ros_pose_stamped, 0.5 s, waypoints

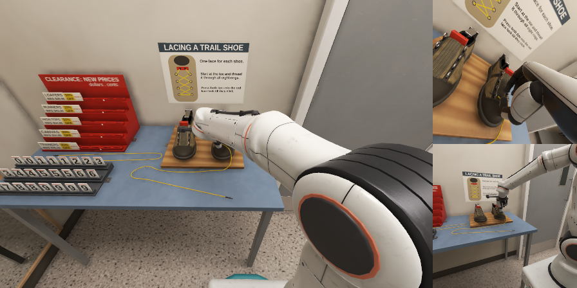R 653 143 97, 23 -15 -96, 94 -21 26, 4, tips 24 49 155, 25 86 157, 9 62 106, -14 57 94, -30 55 85. Base. Camera 27 158 587, 78 1 -63, 2 -100 0
pose: {position: {x: 0.6533, y: 0.1430, z: 0.0970}, orientation: {x: 0.777, y: 0.613, z: 0.043, w: 0.133}}
gripper: {position: 0.0042}
thumb: {thumb_x: 0.0245, thumb_y: 0.0486, thumb_z: 0.1551}
index: {index_x: 0.0251, index_y: 0.0859, index_z: 0.1567}
middle: {middle_x: 0.0091, middle_y: 0.0622, middle_z: 0.1057}
ring: {ring_x: -0.0143, ring_y: 0.0575, ring_z: 0.0940}
little: {little_x: -0.0301, little_y: 0.0552, little_z: 0.0849}
base: {forward: 0.0000, left: 0.0000, turn_left: 0.000}

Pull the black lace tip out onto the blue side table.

pose: {position: {x: 0.6591, y: 0.1697, z: 0.0819}, orientation: {x: 0.720, y: 0.640, z: 0.029, w: 0.267}}
gripper: {position: 0.0041}
thumb: {thumb_x: 0.0247, thumb_y: 0.0481, thumb_z: 0.1550}
index: {index_x: 0.0250, index_y: 0.0851, index_z: 0.1566}
middle: {middle_x: 0.0091, middle_y: 0.0620, middle_z: 0.1054}
little: {little_x: -0.0304, little_y: 0.0551, little_z: 0.0849}
base: {forward: 0.0000, left: 0.0001, turn_left: 0.000}
